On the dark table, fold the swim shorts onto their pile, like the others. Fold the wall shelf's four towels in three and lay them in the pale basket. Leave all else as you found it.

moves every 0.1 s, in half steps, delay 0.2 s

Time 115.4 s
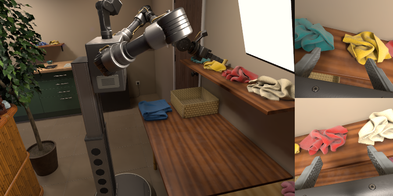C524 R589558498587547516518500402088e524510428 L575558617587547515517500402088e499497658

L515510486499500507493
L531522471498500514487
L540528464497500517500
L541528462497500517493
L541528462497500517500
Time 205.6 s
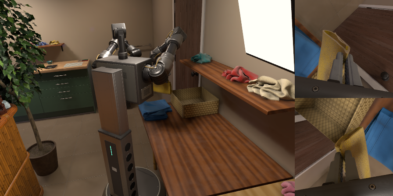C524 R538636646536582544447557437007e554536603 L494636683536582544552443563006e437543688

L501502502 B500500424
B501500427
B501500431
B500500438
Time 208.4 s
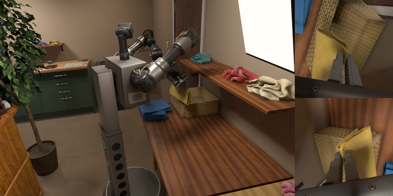C524 R568635591553582521424557470007e562536548 L547635645553582521576442530006e500543678

hold
hold
hold
hold
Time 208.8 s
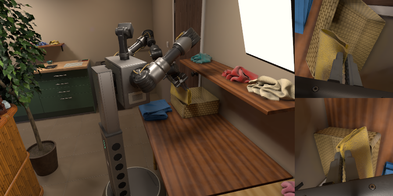C524 R568635591553582521424557470007e562536548 L547635645553582521576442530006e500543678

hold
hold
hold
hold
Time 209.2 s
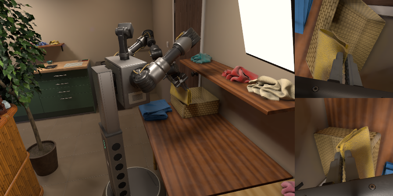C524 R568635591553582521424557470007e562536548 L547635645553582521576442530006e500543678

hold
hold
hold
hold
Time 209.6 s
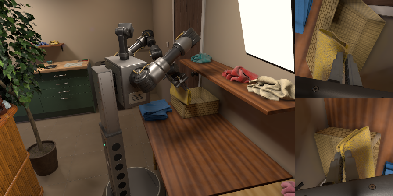C524 R568635591553582521424557470007e562536548 L547635645553582521576442530006e500543678

hold
hold
hold
hold
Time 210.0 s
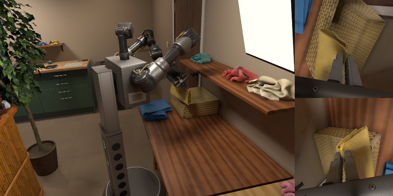C524 R568635591553582521424557470007e562536548 L547635645553582521576442530006e500543678

hold
R498500532501506497500e466488539 L511500537501506497500
R496500564503512492500e442488571 L525500573503512492500
R498498586502516490500e440502581 L532500596502516490500
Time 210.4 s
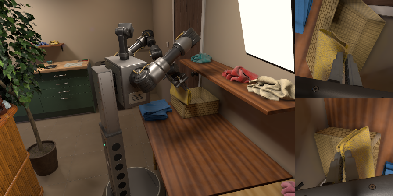C524 R568635591553582521424557470007e562536548 L547635645553582521576442530006e500543678

R501498587502516490500e452516570 L535502597502518490500
R510498571502516490500e462520559 L542500580502518490500
R519502551505514491500e467524550 L547500559504516489500
R527502531505514491500 L554498540504514489500
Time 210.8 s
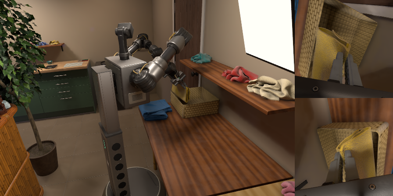C524 R568635606560578517425562478007e552536562 L553635661559579517575438522006e486552696

R531504522504510489500 L556500532504512489500
R539510521504506489500 L560510526503508487500
R550518520504502489500e516538510 L563520523501502488500
R563528518502500490500 L570528519501500488500
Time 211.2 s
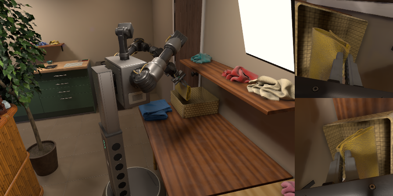C524 R573635614566574512427567486007e547540570 L563635671566574513573433514006e477562705

R574536515501500488500 L576534514503500487500e531540491
R580540516503500487500e531558505 L576540514503500487500e534542488
R579544519503500487500e541572497 L572542515503500487500
R578544517504500489500e548582489 L570546515503500487500
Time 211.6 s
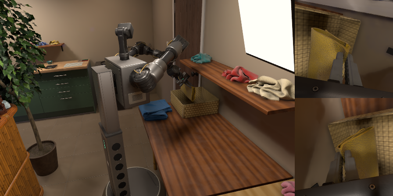C524 R585641618571569512432572488007e551548572 L576641675571569513568428512006e481570704

R574544515504500489500e546580484 L569544513503500487500
R572542511502500490500e538576486 L568542511502500490500
R568540511502500490500e532574484 L568538506502500490500
R569538513500500491500e529576481 L568540506503500492500
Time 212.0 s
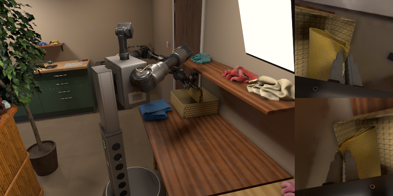C524 R600649622576564513437577489007e559563570 L590650679576564514563423511006e489579701

R569542513501500493500e525576483 L570542510503498492500
R571542512501500493500e521574483 L571542512501498493500
R568542511501502493500e513576487 L567542509501498493500
R558540509501502493500e507568492 L559540506504498494500
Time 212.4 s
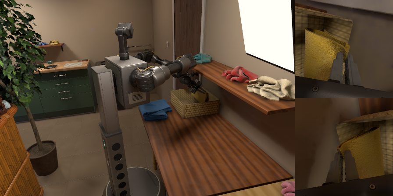C524 R614658624579560512441580489007e565579567 L604658681579560515559420510006e497587694

R546538508e499562494 L546538504504498494500
R500498500500500500500 L500498500500500500500
R498504501 L481486498
hold
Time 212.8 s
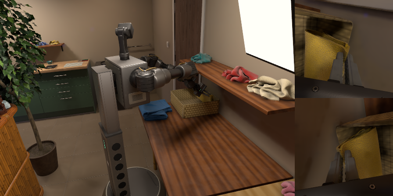C524 R623664626581557512444582490007e566589566 L616666683581556517556417510006e505596686

hold
hold
L503498496
hold
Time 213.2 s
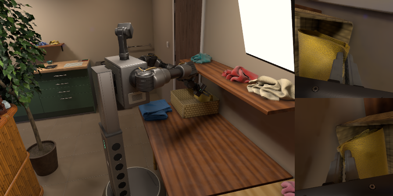C524 R623664626581557511444582490007e566589566 L613664683580557517556418510006e504594688

hold
hold
hold
hold
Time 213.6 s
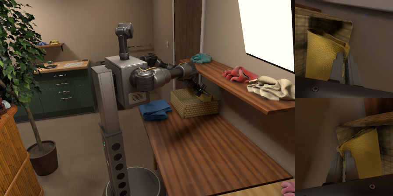C524 R623664626581557512444582490007e566589566 L613664683580557517556418510006e504594688

hold
hold
hold
hold
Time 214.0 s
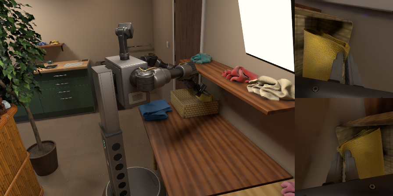C524 R623664626581557512443582490007e566589566 L614664683580557517557418510006e504594688

hold
hold
hold
hold
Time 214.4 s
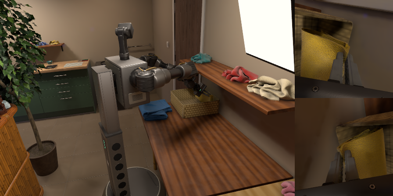C524 R623664626581557512443582490007e566589566 L614664683580557517557418510006e504594688

hold
hold
hold
hold
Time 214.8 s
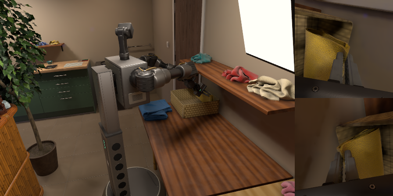C524 R623664626581557512444582490007e566589566 L614664683580557517557418510006e504594688

hold
hold
hold
hold
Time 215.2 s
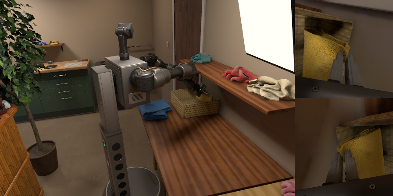C524 R623664626581557512443582490007e566589566 L614664683580557517557418510006e504594688

hold
hold
hold
hold
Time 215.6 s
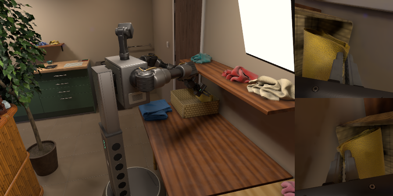C524 R623664626581557512443582490007e566589566 L614664683580557517557418510006e504594688

hold
hold
hold
hold
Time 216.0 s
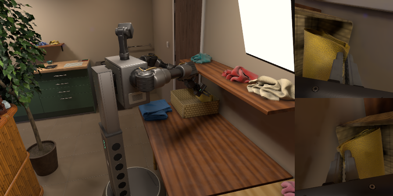C524 R623664626581557512444582490007e566589566 L614664683580557517557418510006e504594688

R510508502501500488500e498524501 L511510499503500487500
R519518502503500479500e494546501 L519520497505500478500
R516528501505502478500e495556498 L514528497505498478500
R506528499503502483500e496546497 L504526498504498485500
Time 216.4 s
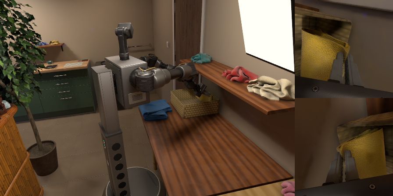C524 R624665626584554512447584490007e566591566 L615665683583553517553415509006e504596688

R484532495499502498500e498532496 L482530495502498499500
R462532492495502513500 L462534490498498514500
R448532490495502525500 L448534490498498523500
R446534491495502527500 L448532490497498526500
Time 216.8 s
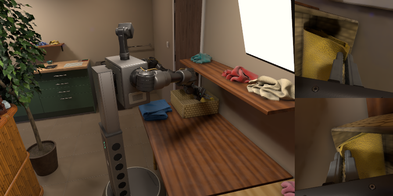C524 R624672625587548511453588492007e565600566 L614672682585548519548412508006e504603686

R452534493494502528500 L453532490496498529500
R456532493494502528500 L456532493496498529500
R460530491494502528500 L459530494496498529500
R460530491494500528500 L458528492495498529500e512482492
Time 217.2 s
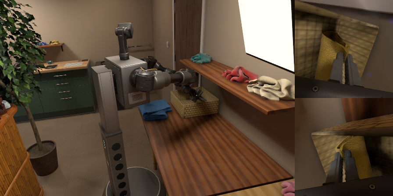C524 R614678624577563508437577489007e565602565 L604678680575563519562422511006e502601689

R461528493494500528500 L461526493495500529500
R461526493495502529500e496494506 L462528494497500530500
R462528492495502529500 L463528494497498530500
R465526493494502528500 L465526493496498529500
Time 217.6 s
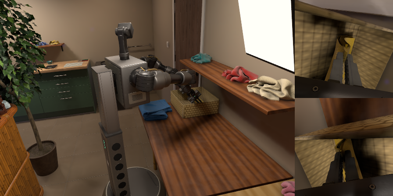C524 R606684622564577505424564486007e565603565 L596684679562577517576436513006e503598688

R465528493492500529500 L466526495496498529500
R466524495494500528500 L467526492496500529500
R469524495494500528500 L468524494496500529500
R471522495495502527500 L471522495496500529500
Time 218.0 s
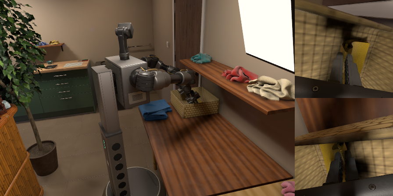C524 R599690621548588500413547484007e564603566 L589689678545588516587453516006e506597685

R480514496495500518500 L480514496498500519500
R492506497499500507500 L492506497
hold
hold
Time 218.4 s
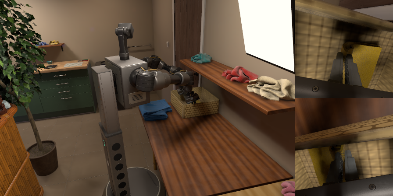C524 R594693620534594497407533483006e562605567 L584693677531594514593467516006e510598680

hold
R500498500498500501500
hold
L501500497
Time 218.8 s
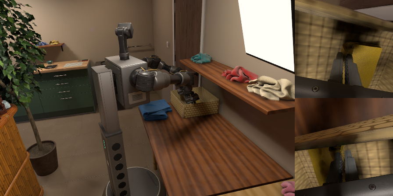C524 R594693620534594498407533484006e563605567 L584693677531594514593467516006e510598680

R500500500
L501500497501500502500
hold
hold
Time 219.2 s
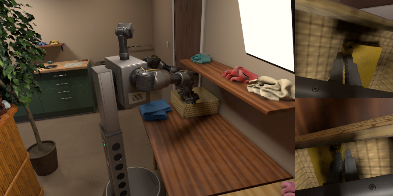C524 R594693620534594497407533483006e562605568 L584693676531594514593467516006e510598679

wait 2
R497500499500500500503 L499498498498500501510
R497500499501500502512 L497498499498500501512
R496500497 L496500500
R496500497501500502515 L495500498501500502509
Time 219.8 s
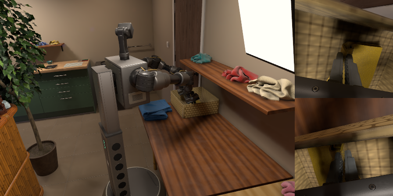C524 R594693620534594497407533483006e562605568 L585693676531594514593467516008e511598679

hold
R497498499498500501510 L497498499501500502509
R497500499 L496500500
R496500500 L496500500498500501500
